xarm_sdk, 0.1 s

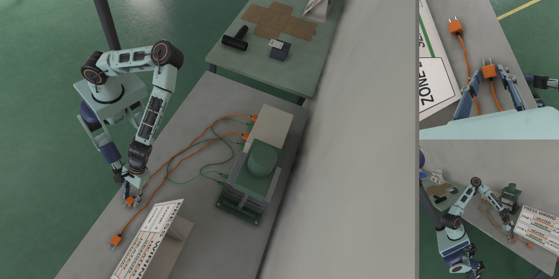R 476 -192 27, 10 -41 -91, -97 -24 1, 47. Base. Camera 923 -224 1071, -37 40 -84, 66 74 6
arm.set_servo_cartesian([476.2, -192.1, 27.1, 179.7, -25.1, -75.9])
arm.set_gripper_position(291)
base.move(0.0, 0.0, 0.0)

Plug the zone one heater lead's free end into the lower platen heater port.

arm.set_servo_cartesian([475.6, -192.1, 27.6, 179.7, -25.0, -75.9])
arm.set_gripper_position(44)
